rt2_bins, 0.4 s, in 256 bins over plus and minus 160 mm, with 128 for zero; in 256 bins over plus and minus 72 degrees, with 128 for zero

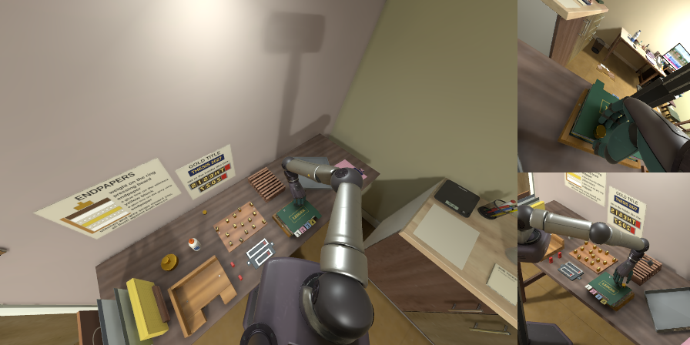R 549 62 85, 0 0 -100, -75 -67 0, 31, tips 15 23 124, 22 70 126, 4 70 125, -13 70 122, -28 73 109. Base. Camera 17 172 974, 60 14 -79, 22 -97 0

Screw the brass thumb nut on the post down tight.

0 128 128 125 128 128 165 202 128 132 128 127 124 127 128 121 128 128 121 128 129 121 128 128 128 128
